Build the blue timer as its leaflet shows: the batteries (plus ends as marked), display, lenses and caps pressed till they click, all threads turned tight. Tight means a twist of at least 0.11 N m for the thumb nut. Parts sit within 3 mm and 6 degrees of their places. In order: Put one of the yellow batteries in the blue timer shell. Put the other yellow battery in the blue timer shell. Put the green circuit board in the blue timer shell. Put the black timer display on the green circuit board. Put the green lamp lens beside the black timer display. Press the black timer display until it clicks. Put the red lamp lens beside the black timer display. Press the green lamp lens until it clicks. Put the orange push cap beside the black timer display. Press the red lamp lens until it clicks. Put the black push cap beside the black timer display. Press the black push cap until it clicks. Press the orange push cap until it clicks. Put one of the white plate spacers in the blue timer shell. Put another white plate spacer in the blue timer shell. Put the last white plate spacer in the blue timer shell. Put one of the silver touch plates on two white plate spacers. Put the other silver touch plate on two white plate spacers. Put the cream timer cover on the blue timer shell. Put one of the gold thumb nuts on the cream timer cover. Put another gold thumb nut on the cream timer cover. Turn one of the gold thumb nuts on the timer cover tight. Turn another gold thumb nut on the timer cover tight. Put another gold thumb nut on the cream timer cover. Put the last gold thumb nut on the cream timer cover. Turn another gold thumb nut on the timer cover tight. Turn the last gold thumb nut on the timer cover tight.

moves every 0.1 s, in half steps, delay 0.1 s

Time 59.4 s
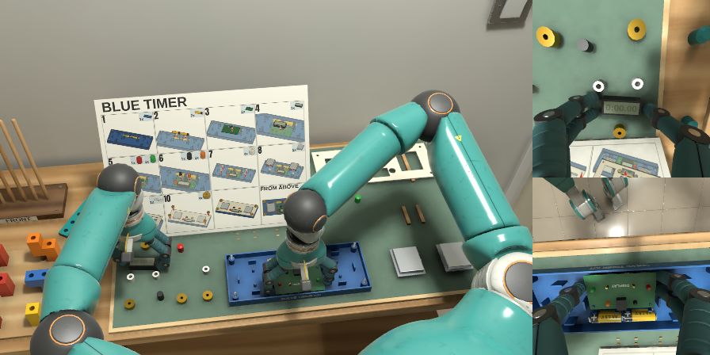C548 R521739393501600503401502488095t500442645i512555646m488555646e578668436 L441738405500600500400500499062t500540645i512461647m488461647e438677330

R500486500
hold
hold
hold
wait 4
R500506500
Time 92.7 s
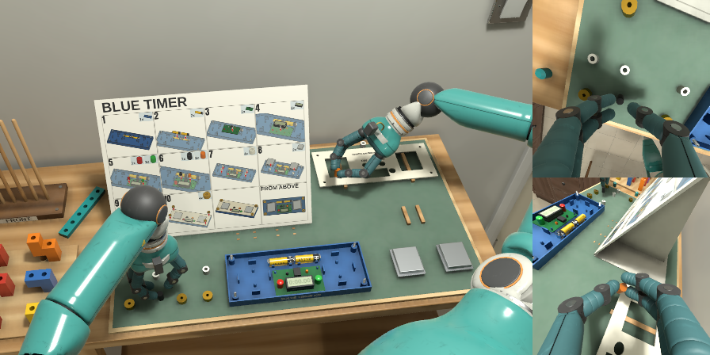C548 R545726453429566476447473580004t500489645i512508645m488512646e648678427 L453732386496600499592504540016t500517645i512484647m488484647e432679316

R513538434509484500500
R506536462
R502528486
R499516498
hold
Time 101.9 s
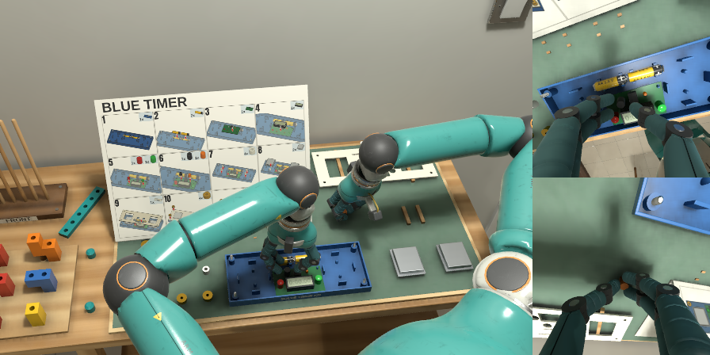C548 R548739438489597521408498460002t500491646i512509647m488510647e628683438 L514731399496600501598504479020t500520645i512483647m488483647e457678353

L478498506501500506500
L486500504
hold
hold
hold
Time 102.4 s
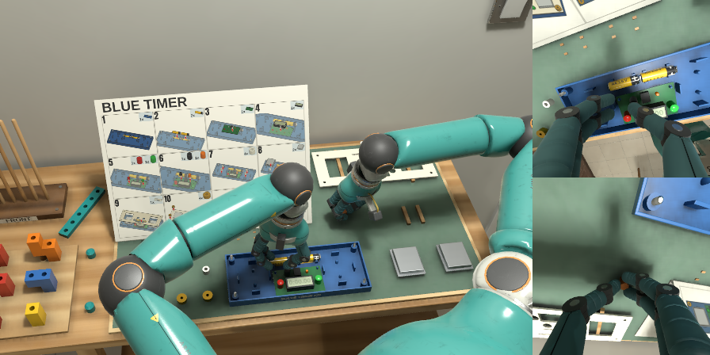C548 R548739438489597521408498460001t500491646i512509647m488510647e628683438 L510730400492600502598508480017t500518645i512483647m488483647e456677352

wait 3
L500504500
L500506500
L502510499
L503512496
L503514496
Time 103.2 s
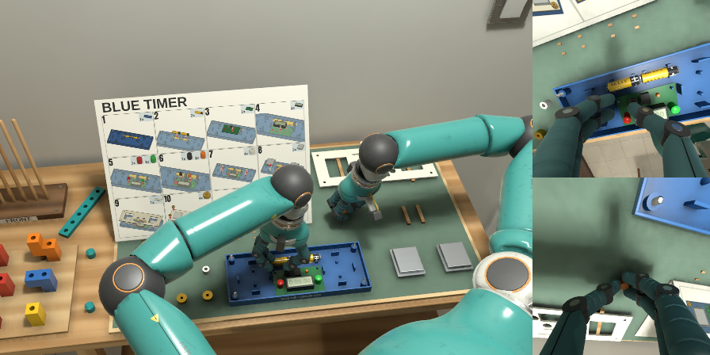C548 R548739438489597521408498460001t500491646i512509647m488510647e628683438 L510731400492600502598508480016t500517645i512483647m488483647e456678352

L503518496
L501522497t500503502
L501524497t500505503
L498524496499502503500t500506504
Lt500508505
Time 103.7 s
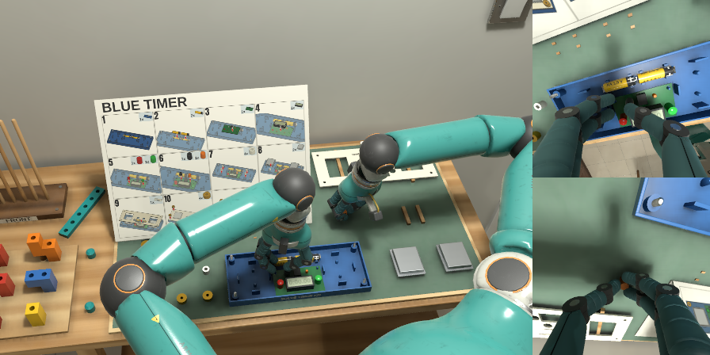C548 R548739438489597521408498460001t500491646i512509647m488510647e628683438 L511732399493600503598507479012t500512642i512483647m488483647e456679352

Lt500510505
Lt500512506
R498498501 L495520498t500513506
R498486501502498499500 L491510500t500514506
R498470501502490499500e503482496 L489498501t500515506
R495458494500452500500e515478491 L487490501t500514505
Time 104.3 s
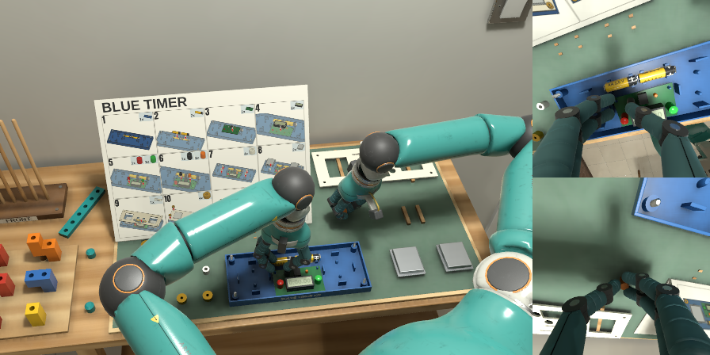C548 R548737438488597521409498459001t500491646i512509647m488510647e628683438 L510731400493600503597508479015t500516645i512483647m488483647e456678352

R490454483500414500500e521480488 L482484500498498501500
R482470466500396500500e508492494 L460486499500490500500t500504501
R473486455502390499500e493504503 L433494498502480499500t500494498
R466496452501390497500e481510511 L404500498502468499500t500491497
R466500452499390498500e465514514 L386500498500460500500t500492497e449496442
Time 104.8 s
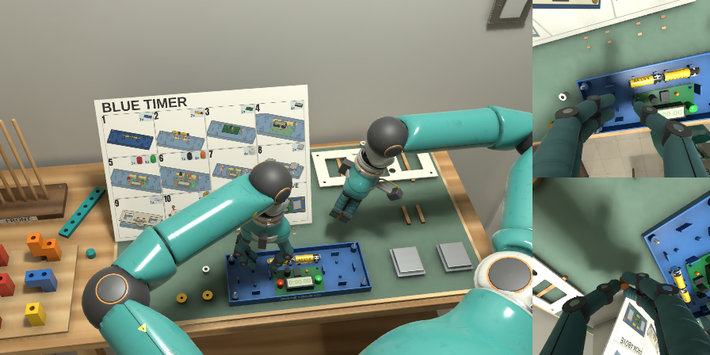C548 R543729430477597505471498404001t500491646i512509647m488510647e630680437 L499729399493600502599507490024t500524648i512483647m488483647e451677347

R468500451499390498500e453518517 L378502495499458498500t500495498
R468500451500390500500e443520520 L377500496501458497500
R466502450500390500500e430526520 L377502496501456497500
R466502450500390500500e422522517 L382500498502458499500
R466502450500390500500 L399502496499464498500
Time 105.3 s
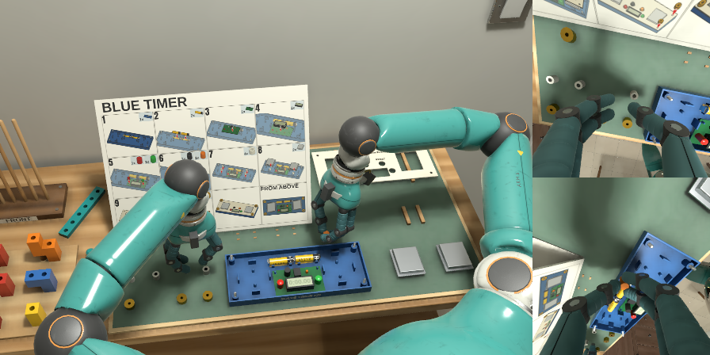C548 R534729416485597482568497427001t500491646i512509647m488510647e616685442 L465729398495600500595504530017t500518646i512483647m488483647e439678331

R466500450500392500500 L420500498500472500500
R467502447500392500500 L449514499500482500500
R466502450500396500500e402512493 L473518499500492500500
R476512463500424500500 L491514500
R485520478500458500500
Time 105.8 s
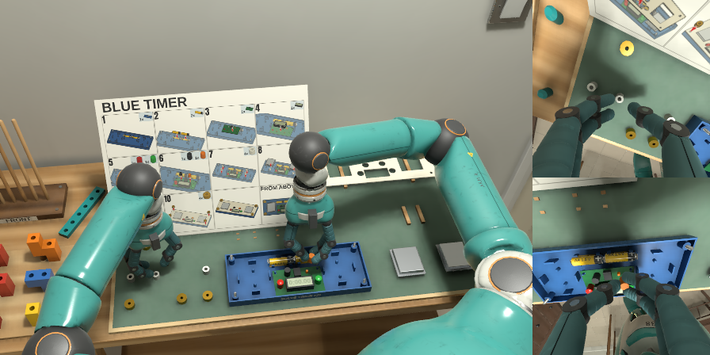C548 R525729402507597477598497518001t500491646i512509647m488510647e590690443 L449731398497600499588503547017t500518646i512483647m488483647e435679326

R496516491498482501500
R499506498
R501500502500500500500
hold
R500500500
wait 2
R500506500504498500500
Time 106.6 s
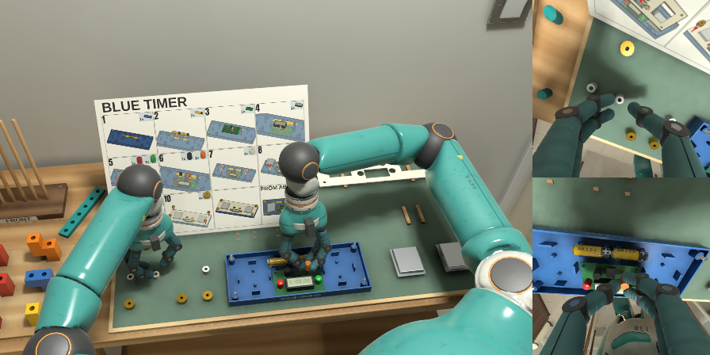C548 R524732400510597478595497530001t500491646i512509647m488510647e585692442 L450731398496600499588504547017t500518646i512483647m488483647e435680326

R500510500508498498500
R500510500508498498500
R500510500
R500512500
R500510500
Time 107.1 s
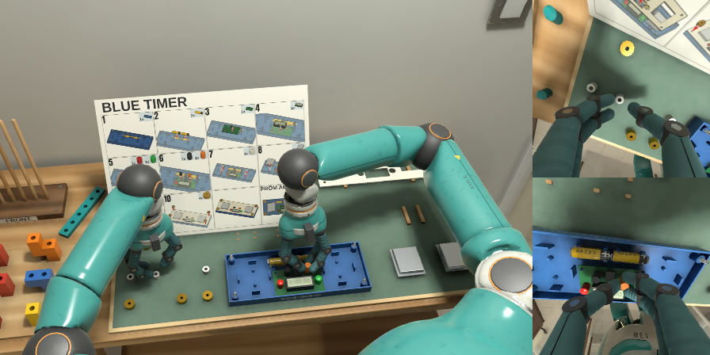C548 R524734400511598483595495531001t500491646i512509647m488510647e583693441 L450731398496600499588504547017t500518646i512483647m488483647e435680326

R500506500
Rm500494498
hold
hold
Rt500502499i500498499m500497499
R500504500t500501500i500499500m500501500
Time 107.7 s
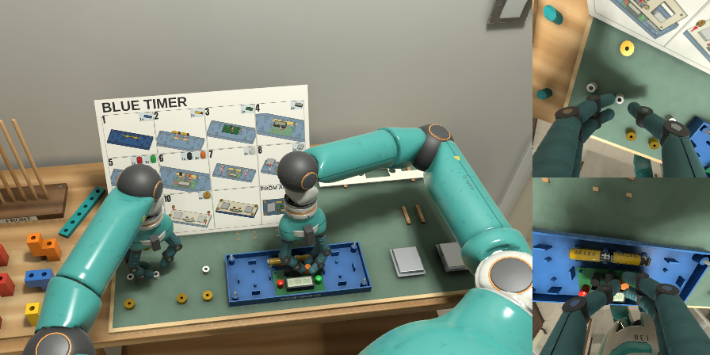C548 R524735400511598483595495531001t500492646i512509647m488510647e583693441 L450731398496600499588504547017t500518646i512483647m488483647e435680326

Rt500498500i500502500m500502500
Rt500497500i500503500m500503500
Rt500495500i500504499m500503499
Rt500490500i500507499m500506499
Rt500489501i500507500m500507500
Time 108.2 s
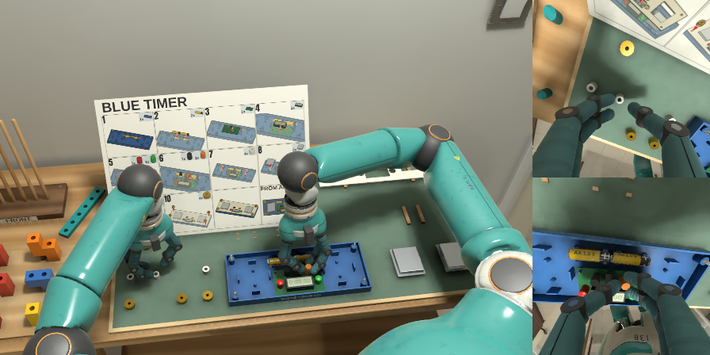C548 R524736400511598483595495531004t500491645i512512647m488513647e583694442 L450732398496600499588504547017t500518646i512483647m488483647e435680326

Rt500489501i500507500m500506500
Rt500491501i500501500m500501500
Ri500499500m500498500
R500496500
R500486500t500496502
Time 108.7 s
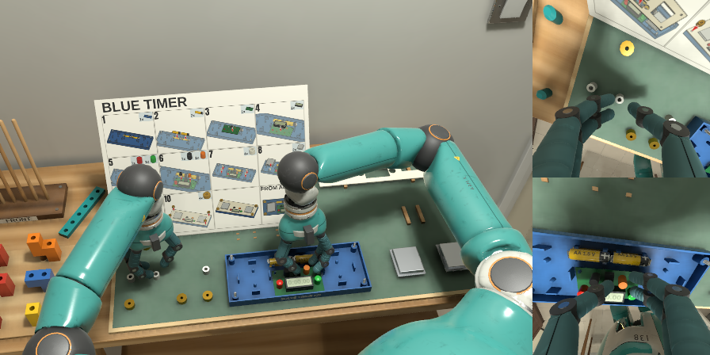C548 R524736400511598483595495531020t500481644i512518646m488519647e583694442 L450731398496600499588504547017t500518646i512483647m488483647e435680326

R504480500503502501500t500500501
R514482502512500501500t500504500
R521488503521500503500
R524494504529500506500t500504500e512466501
R521498503527500505500t500502500e512464501
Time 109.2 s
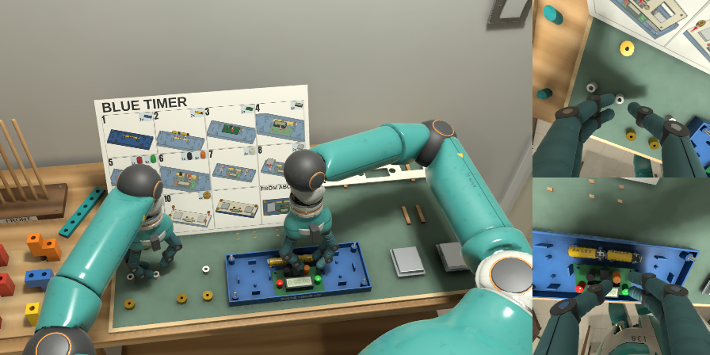C548 R527732401510599491595493530019t500480646i512517646m488517647e584690442 L450731398496600499588504547017t500518646i512483647m488483647e435680326

hold
hold
hold
R500500500
hold
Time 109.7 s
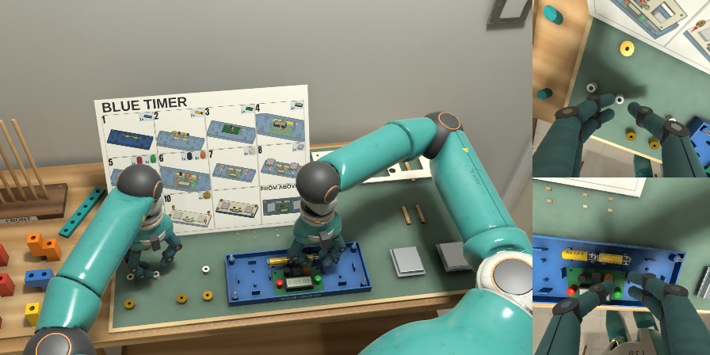C548 R529731402508600503595492530017t500482646i512517646m488517647e586685442 L450731398496600499588504547017t500518646i512483647m488483647e435680326

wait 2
R499504498
R499506498
R499510498
R497512499
R497514499
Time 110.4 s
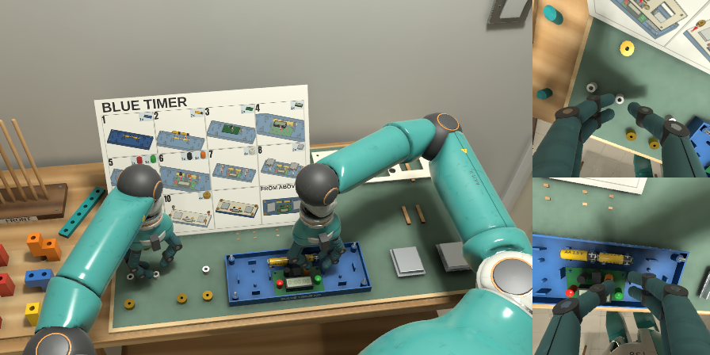C548 R529733401507600503595492530016t500483645i512517646m488517647e585686442 L450731398496600499588504547017t500518646i512483647m488483647e435680326

R500518500
R502522499
R502526499t500495502
Rt500492504
Rt500490505
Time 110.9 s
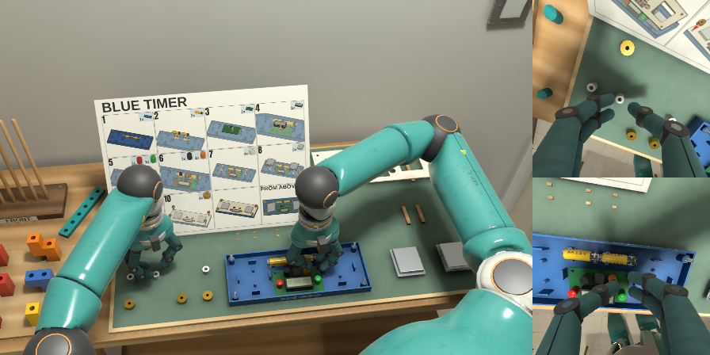C548 R528734401506600503595494529011t500489642i512517646m488517647e585687442 L450731398496600499588504547017t500518646i512483647m488483647e435680326

Rt500488506
Rt500487506
Rt500485507
R503528501t500484507
R500532500t500483507
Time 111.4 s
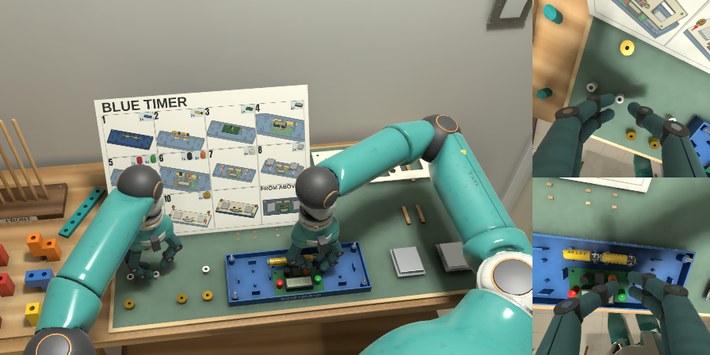C548 R528734401506600503595494529011t500488642i512517646m488517647e585687442 L450731398496600499588504547017t500518646i512483647m488483647e435680326

Rt500482507
R503532501t500479508
Rt500478508
Rt500476509
R505530502t500471508i500502500m500502500
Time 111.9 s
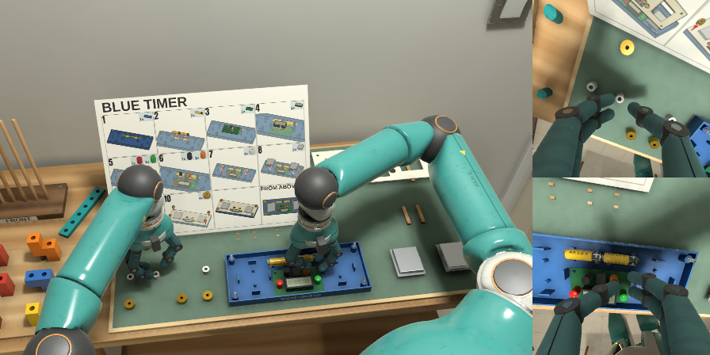C548 R527734401505600503595494529010t500489642i512517646m488517647e585687442 L450731398496600499588504547017t500518646i512483647m488483647e435680326

R508518503t500470508 L498508501500498500500
R509506505t500469508 L496518502
R506492504t500471506 L496524502
R503482507500504496500 L498524501
R507484525501524497500t500499500 L500522500
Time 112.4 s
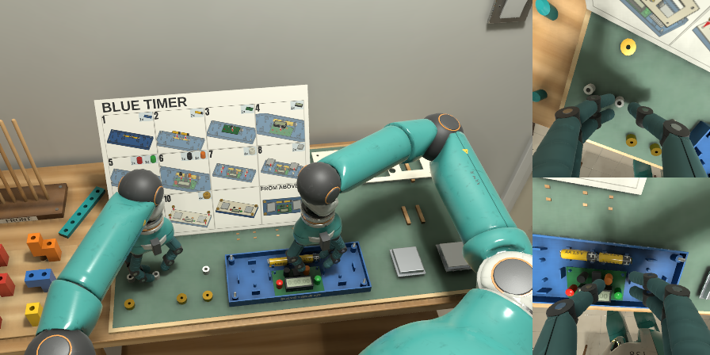C548 R529732402507600502595492529039t500463650i512519646m488519647e586686442 L449735398496600499588504548017t500518646i512483647m488483647e435681326

R516492543502548499500t500517497 L502518499
R522500556502574499500t500520496e551486505 L502512499
R522500562502592499500t500514496
R521500565503598501500t500507498
R523502564504600500500
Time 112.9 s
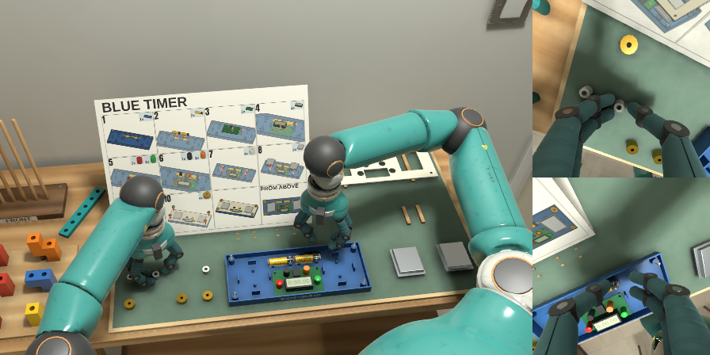C548 R534730415509600499594492468024t500478646i512519646m488519647e596683443 L449738398496600499588503548017t500517646i512483647m488483647e435683325

R523500564504600500500 Lt500501500
R523500564504600503500e551488496
R523500564504600503500e552488493
R523498564505600502500e546492494
R522500562505598502500e539492493
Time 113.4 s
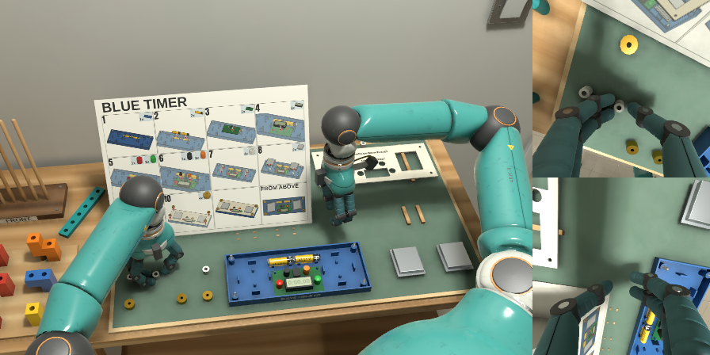C548 R541730433505600496528495404022t500480646i512519646m488519647e611681442 L450738398497600499588503548017t500517645i512483647m488483647e435683325

R522500562506598504500e542490491
R522500562505600506500e538494491
R522500562505600506500e533494491
R522500562505600506500
R522500562505600506500 Lt500501501
